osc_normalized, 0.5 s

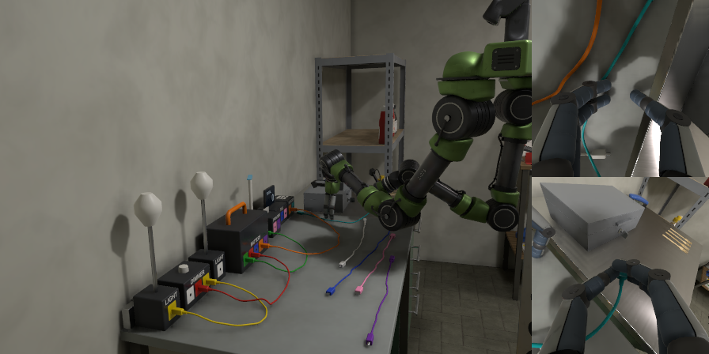R 550 -72 81, 75 -49 -44, -34 -86 38, 0, tips 0 -9 145, 12 -2 142, -12 15 147. L 650 58 19, 8 5 -100, 46 -89 0, 26, tips 0 22 145, 12 -21 146, -12 -21 146. Base. Camera -393 1428 526, 70 -69 -20, -70 -71 -4

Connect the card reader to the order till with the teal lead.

[0.000, 0.000, 0.000, 0.000, 0.000, 0.000, 1.00, 0.000, 0.000, 0.000, 0.000, 0.000, 0.000, 0.000, 0.000, 0.000, 0.056, 0.041, 0.093, -0.002, -0.019, -0.223, 0.70, 0.000, -0.023, -0.001, 0.000, 0.033, -0.001, 0.000, 0.025, 0.000, 0.000, 0.000, 0.000]
